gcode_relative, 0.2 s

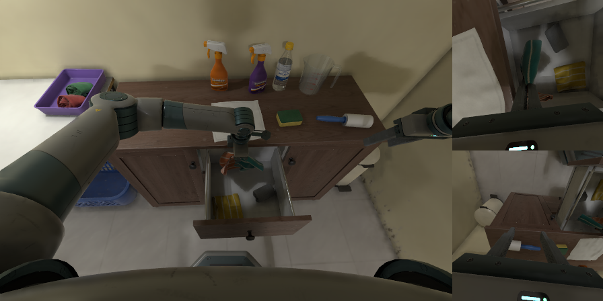R 496 -485 940, 36 7 -93, -1 100 7, 70. L 565 -51 737, 12 0 -99, -99 -4 -12, 5. Base. Head 0 56. Camera 126 -3 1445, 56 0 -83, 0 -100 0

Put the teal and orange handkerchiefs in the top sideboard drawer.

T2 G91 G1 X-0.6 Y2.1 Z-0.2 A0.6 B-2.5 C0.4 S0.0
